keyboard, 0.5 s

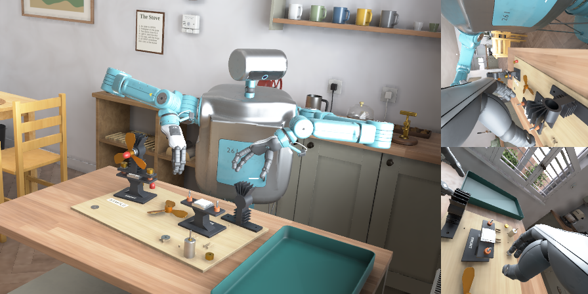R -104 514 1437, -1 100 0, 32 0 -95, 27, tips 15 26 124, 21 68 125, 4 67 125. L 135 516 1459, -41 71 -57, 79 -3 -61, 87, tips 15 3 124, 21 -97 125, 4 -101 125. Base. Camera 707, 2 29 96, 100 -7 0

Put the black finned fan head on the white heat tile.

L> d13 f46 w13 i1 q1 j1 x26 thumb 0 -6 0 index 0 8 0 middle 0 10 0
